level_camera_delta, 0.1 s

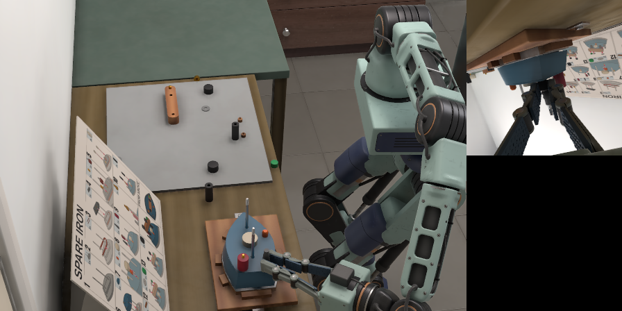R 85 1128 952, -84 12 53, -54 0 -84, 15. Base. Camera 1988, 0 66 75, 100 -1 0

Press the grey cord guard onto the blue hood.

R500507500500500500492 B500500500
